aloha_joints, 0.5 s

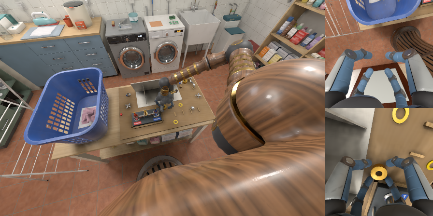R joints 56 87 -126 114 70 -59 -70, 545 -290 836, 0 0 -100, -71 71 0, 64, tips 0 -42 179, 42 0 179, 0 42 179, -41 0 179. L joints 102 101 -65 131 115 -101 144, 386 479 1306, 0 0 -100, 34 -94 0, 60, tips 0 40 178, 40 0 178, 0 -40 179, -40 0 178. Torso joints 416. Base. Head -28 58. Camera 96 -31 1645, 46 -25 -85, -47 -88 0
[1.776, 1.760, -1.131, 2.291, 2.010, -1.758, 2.517, 0.31, 0.000, 0.040, 0.178, 0.040, 0.000, 0.178, 0.000, -0.040, 0.179, -0.040, 0.000, 0.178, 0.969, 1.515, -2.199, 1.991, 1.219, -1.032, -1.219, 0.33, 0.000, -0.042, 0.179, 0.042, 0.000, 0.179, 0.000, 0.042, 0.179, -0.041, 0.000, 0.179, 0.416, 0.000, 0.000, 0.000, -0.489, 1.016]

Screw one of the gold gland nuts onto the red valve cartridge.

[1.776, 1.760, -1.131, 2.291, 2.010, -1.758, 2.517, 0.31, 0.000, 0.040, 0.178, 0.040, 0.000, 0.179, 0.000, -0.040, 0.178, -0.040, 0.000, 0.179, 0.970, 1.515, -2.199, 1.992, 1.218, -1.032, -1.218, 0.25, 0.000, -0.033, 0.179, 0.034, 0.000, 0.179, 0.000, 0.034, 0.179, -0.035, 0.000, 0.179, 0.416, 0.000, 0.000, 0.000, -0.488, 1.016]
